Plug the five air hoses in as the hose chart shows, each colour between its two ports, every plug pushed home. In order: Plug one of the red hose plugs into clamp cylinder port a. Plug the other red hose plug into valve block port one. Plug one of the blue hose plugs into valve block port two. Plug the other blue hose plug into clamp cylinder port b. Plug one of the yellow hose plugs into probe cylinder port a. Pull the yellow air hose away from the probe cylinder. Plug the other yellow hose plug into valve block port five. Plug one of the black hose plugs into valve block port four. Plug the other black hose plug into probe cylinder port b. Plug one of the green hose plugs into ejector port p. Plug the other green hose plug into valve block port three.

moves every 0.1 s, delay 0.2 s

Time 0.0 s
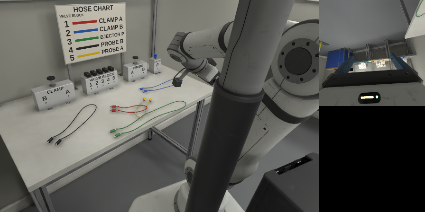C533 R555585420566566537451500587110e555521317

hold
B500500496
B500500485
B500500469
B500500450
R501500500 B500500434
B499501419
B500501408
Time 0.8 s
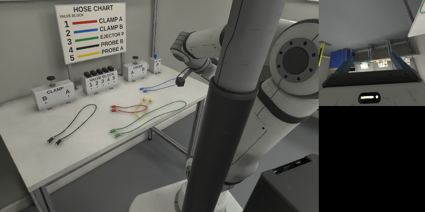C533 R559584420567566533455500589110e554521317

R501500500 B500502400
B500502396
B499504398
B499503405
B500503415
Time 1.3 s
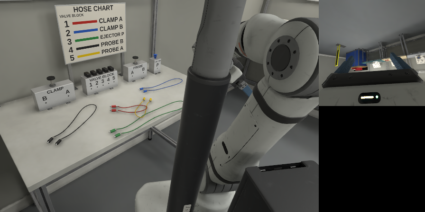C533 R581585415573566517477501597110e551522316

R501501502 B499505428
B499505447
B501504468
R501501503 B505505482
B512505490
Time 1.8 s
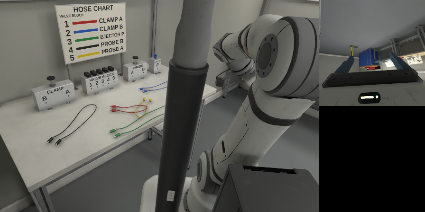C533 R596584405575566501498500600110e547522315

B519505491
B527505491
B535504488
B542503485
B547502484
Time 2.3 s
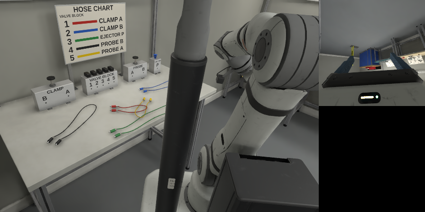C533 R597584413575566501499500600110e548522323

B551501484
B553501484
B554500484
B555500484
B553499484
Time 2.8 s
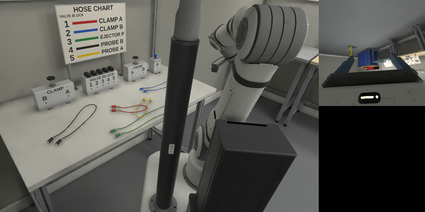C533 R598585439575566501499500600110e549522348

R500500501 B549498484
B544498484
B537498486
B530497486
B522497487
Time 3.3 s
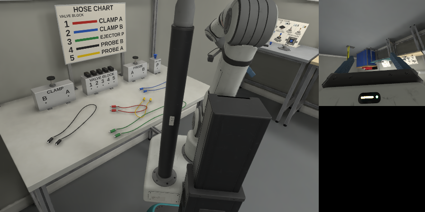C533 R600585466575566500499501600110e550521376

B513497491
hold
hold
hold
hold
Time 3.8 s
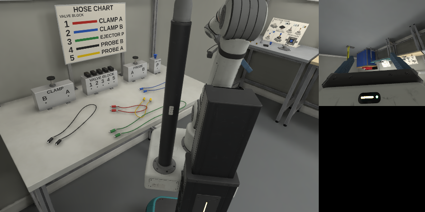C533 R601585475575566499501501600110e550521386

hold
hold
R500501500 B500500500
R500505500e500505500
R500511500e500512500
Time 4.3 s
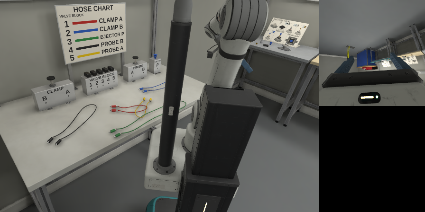C533 R601585475575566499501500600110e550521386

R500517500e500518500
R500523500e500520501
R500525500e500520501
R500522500e500520501
R500520500e500520500
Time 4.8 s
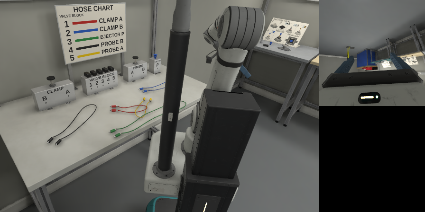C533 R601592475575566499501500600110e550528386

R500520500e500520500
R500519500e500520500
R500520500e500520500
R500520501e500520500
R500520501e500520500
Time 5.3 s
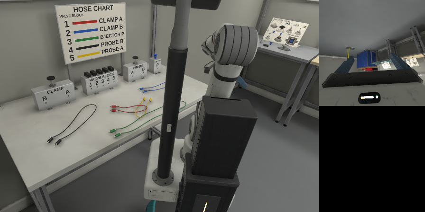C533 R601604475575566499501500600110e550539386

R500519500e500521499
R500518500e500521499
R500514500e500521498
R500508500e500513498
hold
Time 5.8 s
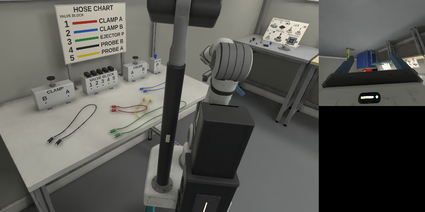C533 R601615475575566499501500600110e550550386

hold
hold
R500500500
R500500500500500500460
R494504505500499502460
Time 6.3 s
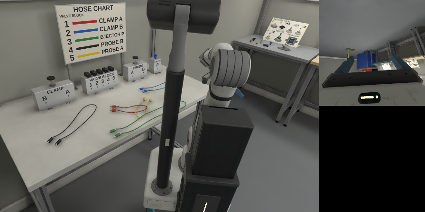C533 R601617475575566499501500600110e550554386

R485510512500497506460
R473516521500495511460
R462521528501493515460
R453522531501493517460
R446520531500493519460
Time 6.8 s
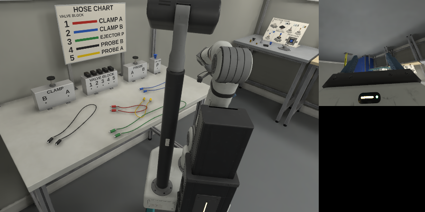C533 R592622481567574503495500600081e552552389

R441515529500492520460
R439510526500493519500
R437505522499494519500
R436503520499494519500
R435502516499495518500
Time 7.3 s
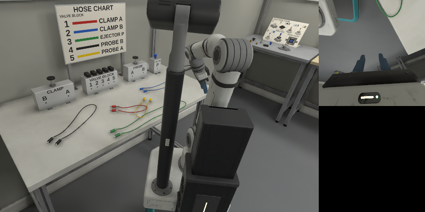C533 R562630496538592509483497598036e556550402

R434501513498495518500
R433502510498496518500
R433502507498497517500
R433503504497497517500
R433505502497497517500
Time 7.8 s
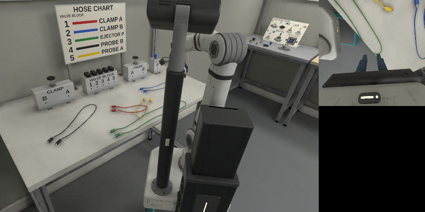C533 R526631503507599508476494597028e555548413

R434507500497498516500
R434508497496499515500
R435512495496500515500
R436515493496500514500
R438518490495500514500
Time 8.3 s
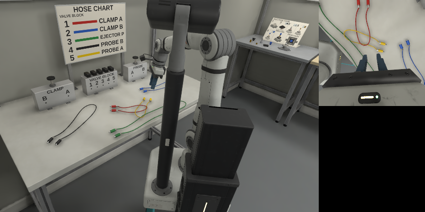C533 R490635502479598500474494597028e549548425

R439522489495501513500
R443524488495502512500
R447524487495502511500
R455521488496502509500
R465516490497502507500
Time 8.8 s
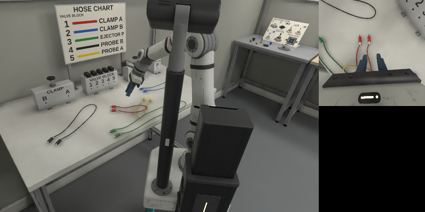C533 R458646496458590492477498597028e538551437

R479509493498501505500
R492503497
hold
hold
R497506499
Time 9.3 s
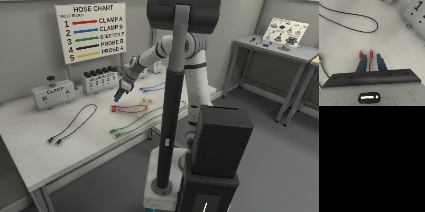C533 R445652492450586489479500598028e531554442

R495513497
R494519497
R495521497500501501500
R496518498
R498512499500500500500
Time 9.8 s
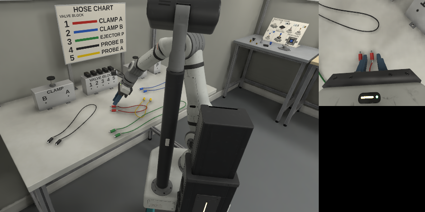C533 R443659491450586489480500598028e528555444

R500507499
R500505500
hold
R500502500
R500502500500500500472
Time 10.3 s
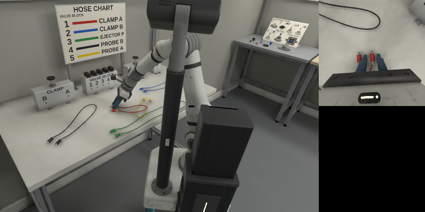C533 R443663490450586489480500598028e525556446

hold
hold
hold
hold
hold
hold
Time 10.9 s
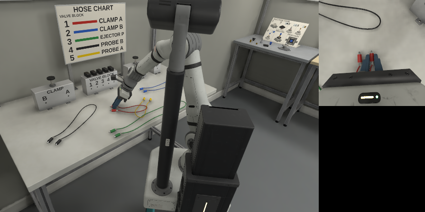C533 R443663490449586489480501598012e525556446

hold
R500497502
R500492502
R502482501
R504473501500501500500
R508462502500504500500
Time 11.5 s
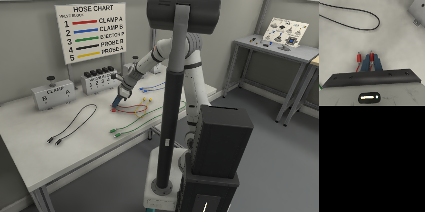C533 R443661491450586489480500598012e526556445

R514454503500506501500
R522449502500509502500
R528449502500512502500
R533450501500513501500
R535451501499514501500
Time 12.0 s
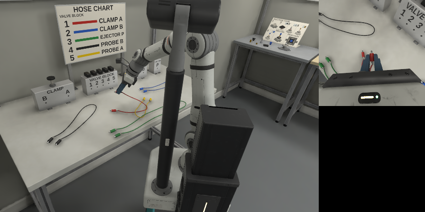C533 R451638492447585496492500600012e538551435

R533450501499515502500
R530448501500515502500
R526446501501515502500
R521444502501515502500
R517442502500514502500
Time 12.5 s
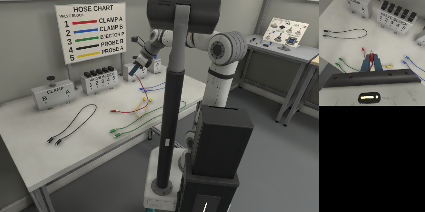C533 R468610493445583511519500598012e555548415

R513442501500512501500
R509445501500510501500
R507449501500508501500
R505456501500505501500
R503461500
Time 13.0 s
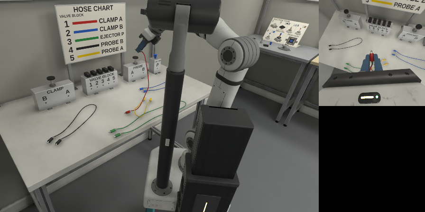C533 R476579494447581524541501591012e562549406

R502464500501501500500
R501465501
R501466500
R500469501
R500474501
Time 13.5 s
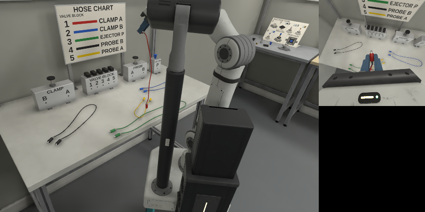C533 R478558494447581527545500589012e559549409

R500481500
R500490500
hold
hold
hold
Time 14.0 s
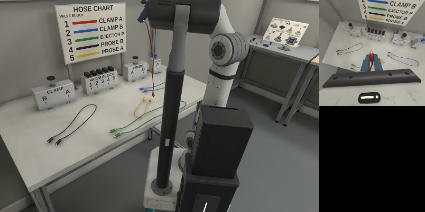C533 R478548494447581526545500589012e556548414

hold
hold
hold
hold
hold
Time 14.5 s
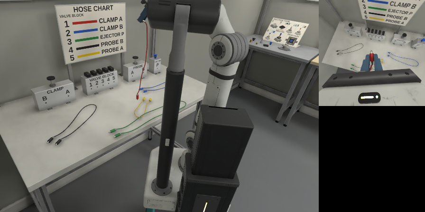C533 R478548494447581526545500589012e556548414

hold
hold
hold
hold
hold
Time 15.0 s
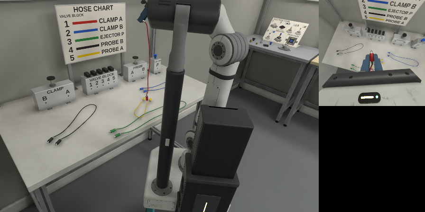C533 R478548494447581526545500589012e556548414

hold
R493502508
R485505517
R476509526
R470511529499501500500
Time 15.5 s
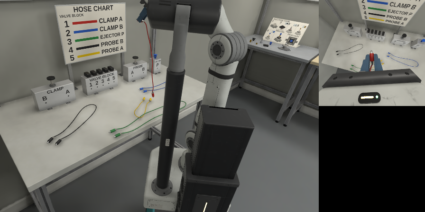C533 R476549496447581526545500589012e555548415

R463515529499502500500
R458520526500503500500
R456524517500503500500
R456526508500503500500
R456529497500503500500
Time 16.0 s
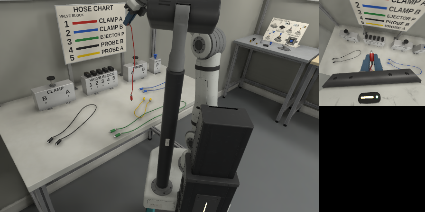C533 R456557510449582527547500588012e543549430

R458531488500503500500
R462531481500503500500
R464532477499504499500
R466534475499504499500
R467536476499504499500
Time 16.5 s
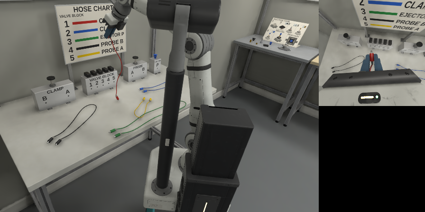C533 R434574506452582530553500585012e534551434

R470537477499504500500
R471540479499504500500
R474542480499504499500
R475545482499503499500
R478546484499503499500
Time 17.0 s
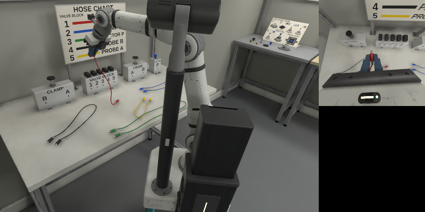C533 R417595493456583533560500580012e527553432

R481548485499504499500
R483549487499504500500
R484550488499503500500
R484550489499503500500
R484550490499503499500
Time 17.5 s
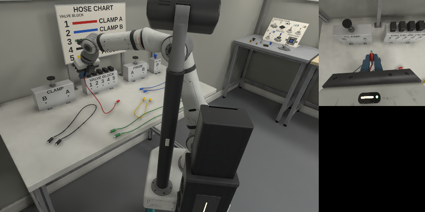C533 R406621485460585535565500576012e517556433

R482550492499502499500
R480546496500502500500
R478536504
R478525511500501500500
R481516515
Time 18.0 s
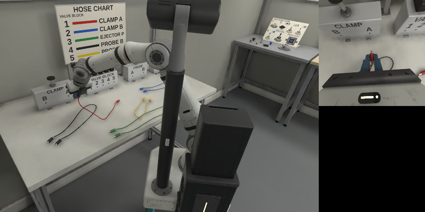C533 R396648481462586536569500572012e503563435

R484510513
R489505510
R492503508
R494501506
R496501504
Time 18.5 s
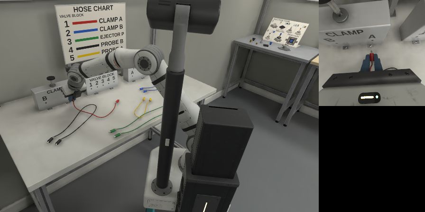C533 R387655487463586536570500572012e493571439

R498501503
hold
R500499500
hold
hold
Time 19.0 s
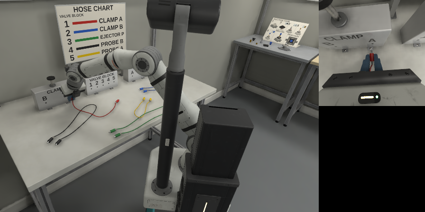C533 R386655489463586536570500572012e491573441

hold
R499499504
R498499508
R497500509
R496500506501500501500
R496500504
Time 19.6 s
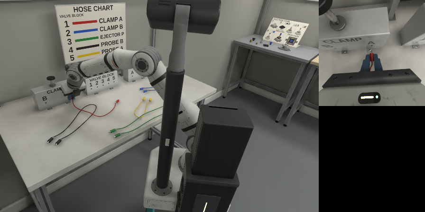C533 R385655491463586536570500572012e490574441

R496501504
R495501505
R494501506
R494500506
R493498507
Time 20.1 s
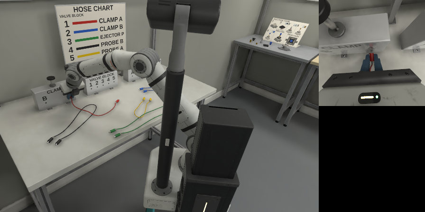C533 R382655494462585537570500572012e488576443

R492498509
R491498510
R491499509
R494498506
R496498504
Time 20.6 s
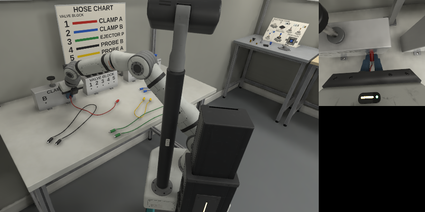C533 R381655495464586535570500572012e486579444

R498498502
hold
hold
R500498500
R502498498
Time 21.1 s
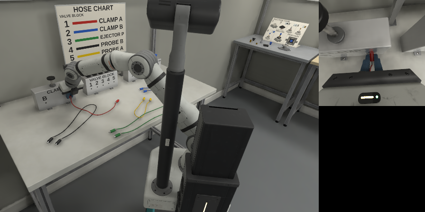C533 R381655495463586536570500572012e486578444

hold
hold
R502498498500500500516
hold
hold
hold
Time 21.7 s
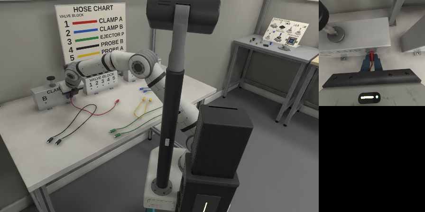C533 R381655495462585537570500572012e487577444

hold
hold
R501499500
R503495498
R506490496
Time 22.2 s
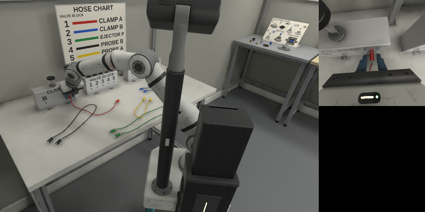C533 R381655495462585537569500572028e487577444

R512483494500501500500
R521479494499504499500
R538479497499514499500
R552483502499525500500
R559490506499533500500
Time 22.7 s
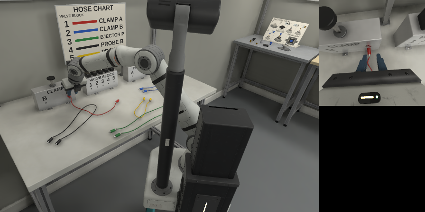C533 R389647492464585538573500568028e493572441

R560497511499538499500
R560503513499540499500
R559506512499540499500
R557511510498537499500
R551516508499532499500
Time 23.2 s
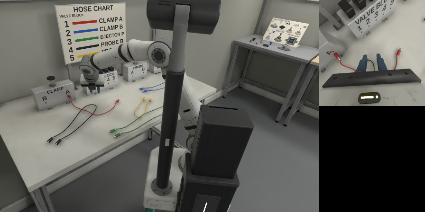C533 R421644497494586551600501509028e505562437

R539516506499522499500
R526513503499513499500
R515509502500507500500
R508505501500504500500
hold
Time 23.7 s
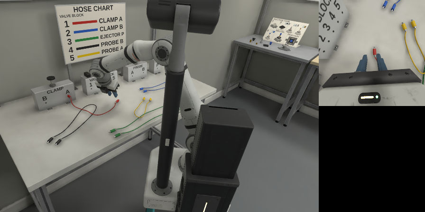C533 R442651501516587547594500467028e509561439

hold
R500500500
hold
R500501501
R502506503
R504512506
R504518508500499500500
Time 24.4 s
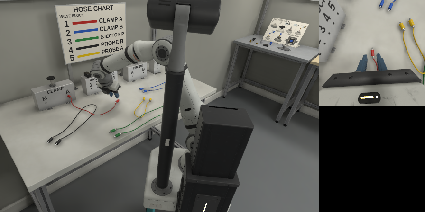C533 R443652501518587547594500465028e509561439

R504521508
R503519505
R501513502
R501508501
R500505500
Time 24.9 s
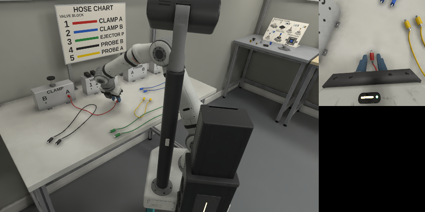C533 R445662505517587547594500465028e507563442

R500502500
hold
R500502500500500500472
hold
hold
hold
